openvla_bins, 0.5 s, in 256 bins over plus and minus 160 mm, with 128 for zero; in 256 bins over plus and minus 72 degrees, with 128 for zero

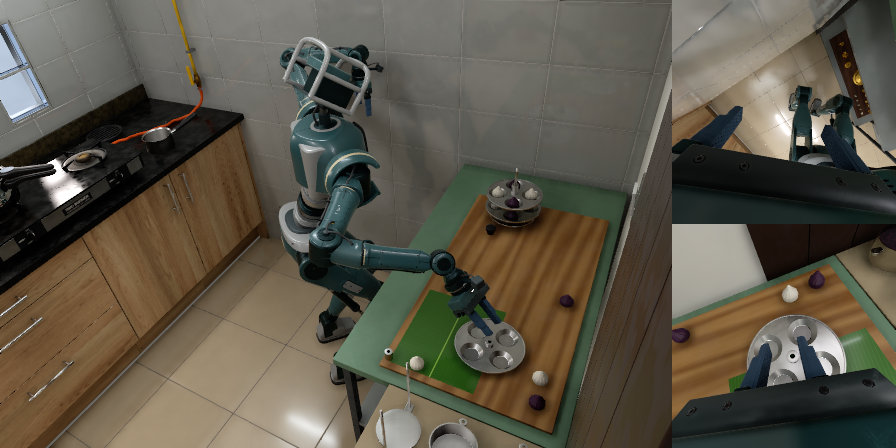R 400 260 1301, 62 78 4, -64 53 -56, 37. L 110 -463 2001, 12 78 61, 27 57 -78, 110. Base. Camera 1143, -12 -78 -61

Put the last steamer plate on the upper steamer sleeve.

127 135 128 128 129 129 85 128 128 128 128 128 128 255 128 128 128
